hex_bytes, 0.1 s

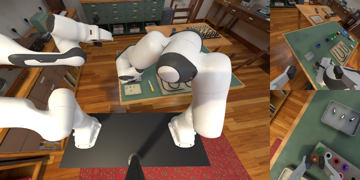R -56 658 559, -31 86 42, 80 0 59, 17. L -190 318 603, 57 55 61, 82 -32 -48, 80. Camera 701, 0 84 54, 100 0 0

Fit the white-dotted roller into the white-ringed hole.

800801807800800800CA58017FF801800800800000
